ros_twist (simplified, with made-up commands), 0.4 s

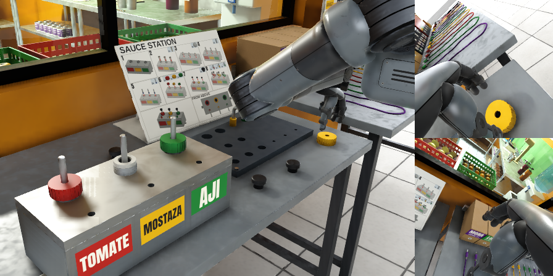R 432 -397 466, -1 0 -100, 90 -43 -1, 96, tips 17 -13 122, 29 106 123, 6 107 125, -18 107 121. L 289 -254 59, 0 0 -100, 13 99 0, 70, tips 17 -4 123, 27 -90 125, 6 -90 124, -13 -40 67. Base. Camera -67 907 543, 51 -74 -43, -82 -58 3

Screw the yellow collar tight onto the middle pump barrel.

right_twist: {linear: {x: 0.000, y: 0.000, z: 0.000}, angular: {x: 0.00, y: 0.00, z: 0.00}}
right_gripper: {position: 0.096}
right_thumb: {thumb_x: 0.000, thumb_y: 0.000, thumb_z: 0.000}
right_index: {index_x: 0.000, index_y: 0.000, index_z: 0.000}
right_middle: {middle_x: 0.000, middle_y: 0.000, middle_z: 0.000}
right_ring: {ring_x: 0.000, ring_y: 0.000, ring_z: 0.000}
left_twist: {linear: {x: 0.002, y: 0.006, z: -0.087}, angular: {x: 0.00, y: -0.02, z: 0.02}}
left_gripper: {position: 0.070}
left_thumb: {thumb_x: 0.000, thumb_y: 0.000, thumb_z: 0.000}
left_index: {index_x: 0.000, index_y: 0.000, index_z: 0.000}
left_middle: {middle_x: 0.000, middle_y: 0.000, middle_z: 0.000}
left_ring: {ring_x: 0.000, ring_y: 0.000, ring_z: 0.000}
cmd_vel: {linear: {x: 0.000, y: 0.000}, angular: {z: 0.000}}
